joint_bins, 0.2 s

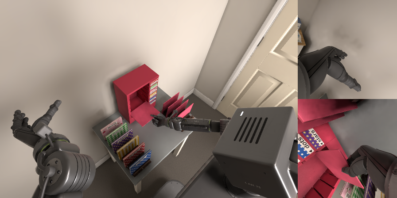R joints 12 37 -46 78 -30 -7 -112, 555 -208 102, 90 41 15, 17 0 -99, 0, tips 12 30 104, 17 42 105, 3 41 104, -8 33 51, -17 32 46. L joints -35 105 75 131 57 -74 161, 491 271 731, 86 -50 -12, -47 -86 21, 81, tips 13 10 103, 18 -89 104, 3 -89 105, -11 -90 102, -24 -88 86. Torso joints 853. Base. Camera 153 225 1076, 43 -42 -80, -66 -75 4

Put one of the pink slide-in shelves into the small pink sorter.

130 127 127 127 128 127 128 0 128 128 128 128 128 128 128 128 128 128 128 128 128 128 128 128 128 128 128 128 128 128 255 128 128 128 128 128 128 128 128 128 128 128 128 128 128 128 128 128 128 128
